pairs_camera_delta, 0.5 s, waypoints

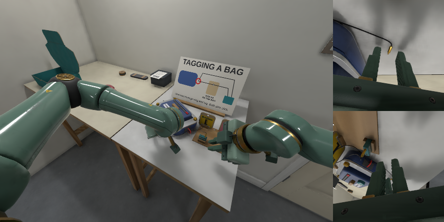R 158 118 431, -32 36 88, -24 86 -44, 12. L -39 93 554, -20 30 93, -93 22 -28, 27. Base. Head 23 39. Camera 447, 0 -77 -63

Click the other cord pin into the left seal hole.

R: position x=+0 y=+0 z=+0 | L: position x=-2 y=+6 z=+7 rotation rx=+0.1 ry=+0.1 rz=-0.1
